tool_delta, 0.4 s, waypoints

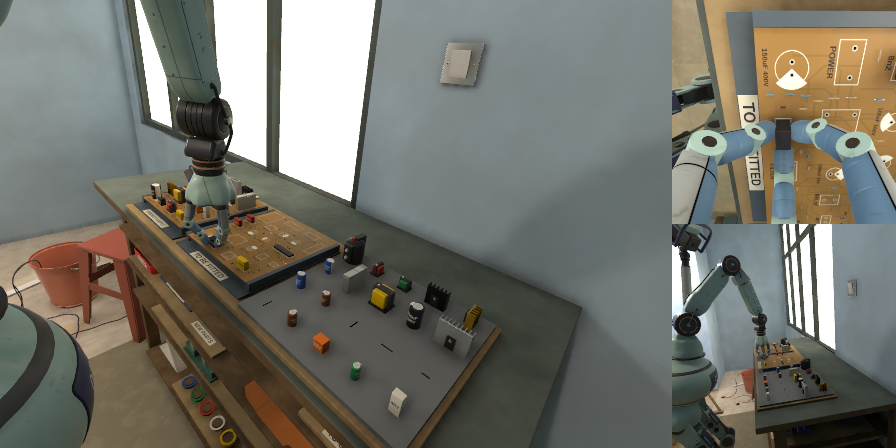R -231 343 613, -1 100 2, 96 0 29, 13, tips 0 -16 146, 13 7 147, -11 7 146. Base. Camera 1197, 4 42 91, 100 -9 0

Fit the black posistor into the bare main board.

R500499500500500500521t500490500i510506500m490506500 B500500500
